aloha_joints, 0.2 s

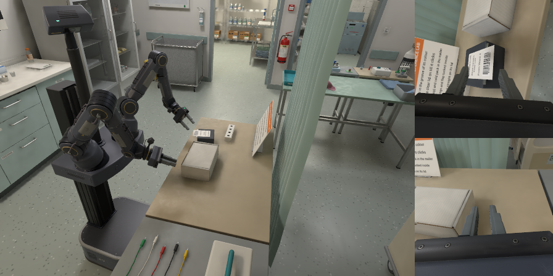R joints -13 45 6 136 9 -64 154, 480 -36 987, 88 31 -37, 33 -94 0, 18. L joints 51 29 -18 121 87 62 -55, 373 419 935, 82 -31 -48, -54 -17 -82, 52. Torso joints 563. Base. Camera 946 -900 1771, -27 79 -55, 94 34 3
[0.893, 0.508, -0.317, 2.114, 1.519, 1.080, -0.967, 0.47, -0.230, 0.791, 0.101, 2.368, 0.153, -1.123, 2.691, 0.17, 0.563, 0.000, 0.000, 0.000]

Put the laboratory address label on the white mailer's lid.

[0.880, 0.512, -0.311, 2.116, 1.532, 1.063, -0.967, 0.47, -0.231, 0.792, 0.101, 2.368, 0.154, -1.124, 2.691, 0.17, 0.563, 0.000, 0.000, 0.000]
